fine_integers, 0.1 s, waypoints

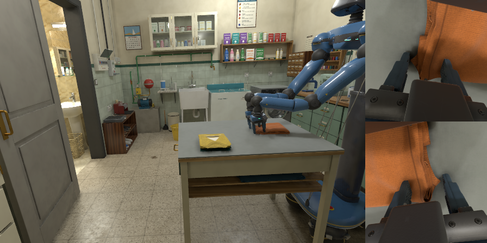R 586 -58 840, -17 14 -97, 99 0 -17, 57. L 586 52 840, -17 -14 -97, -99 0 17, 57. Base. Camera 1032 1379 1298, 7 -96 -27, -100 -6 -5
58564,-5762,84017,-20759,-20511,307,5673,58627,5168,84020,20722,-20548,-317,5656,0,0,0

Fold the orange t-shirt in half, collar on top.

58027,-5713,83770,-20623,-20319,698,4024,57964,5095,83745,20596,-20361,-742,3934,-14,-2,-3
